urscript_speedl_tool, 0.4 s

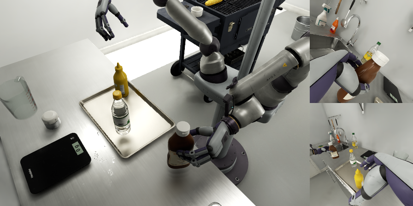R -165 491 921, 54 79 -30, -49 0 -87, 96, tips 17 -5 137, 28 108 138, 5 107 138, -17 108 134. L 81 609 403, -93 34 10, 10 0 99, 45, tips 16 -19 137, 25 -82 138, 6 -81 138, -14 -78 134. Camera 768, -1 72 70, 100 1 0

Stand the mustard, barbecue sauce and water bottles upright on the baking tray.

speedl(in_tool([0.000, 0.000, 0.000, 0.00, 0.00, 0.00]), a=5) # right
rq_move(22) # right
set_thumb([0.000, 0.000, 0.000]) # right
set_index([0.000, 0.000, 0.000]) # right
set_middle([0.000, 0.000, 0.000]) # right
set_ring([0.000, 0.000, 0.000]) # right
speedl(in_tool([0.084, 0.186, 0.089, -0.37, 0.02, 0.14]), a=5) # left
rq_move(181) # left
set_thumb([0.004, -0.003, 0.002]) # left
set_index([0.002, -0.003, 0.000]) # left
set_middle([0.000, -0.003, 0.002]) # left
set_ring([0.000, 0.000, 0.000]) # left
